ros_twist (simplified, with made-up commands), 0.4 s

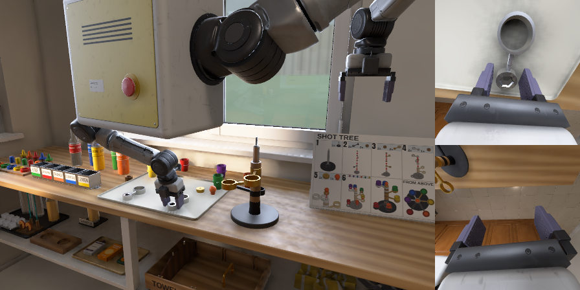R 398 -364 1238, 0 0 -100, 34 -94 0, 94. L 289 229 827, 25 5 -97, 20 -98 0, 50. Base. Camera -432 -508 1294, 78 58 -23, 59 -81 0

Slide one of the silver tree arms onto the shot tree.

right_twist: {linear: {x: 0.000, y: 0.000, z: 0.000}, angular: {x: 0.00, y: 0.00, z: 0.00}}
right_gripper: {position: 0.094}
left_twist: {linear: {x: 0.000, y: 0.001, z: -0.009}, angular: {x: 0.00, y: 0.00, z: 0.00}}
left_gripper: {position: 0.034}
cmd_vel: {linear: {x: 0.000, y: 0.000}, angular: {z: 0.000}}
